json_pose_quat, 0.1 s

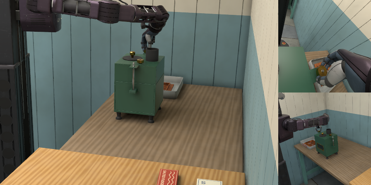R 527 1 269, 0 1 -100, -41 91 1, 26, tips 13 19 104, 20 59 105, 5 57 105, -8 34 56, -18 33 50. Base. Camera 513 -1968 683, -1 95 -30, 100 2 3
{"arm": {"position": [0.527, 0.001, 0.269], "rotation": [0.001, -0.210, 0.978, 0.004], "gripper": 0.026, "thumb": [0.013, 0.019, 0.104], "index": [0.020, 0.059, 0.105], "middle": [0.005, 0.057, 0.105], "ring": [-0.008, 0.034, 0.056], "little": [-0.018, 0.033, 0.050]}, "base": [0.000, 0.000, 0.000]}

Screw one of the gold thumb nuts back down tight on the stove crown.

{"arm": {"rotation": [0.001, -0.209, 0.978, 0.002], "gripper": 0.008, "thumb": [0.015, 0.045, 0.096], "index": [0.019, 0.046, 0.102], "middle": [0.005, 0.047, 0.101], "ring": [-0.008, 0.034, 0.053], "little": [-0.017, 0.033, 0.048]}}
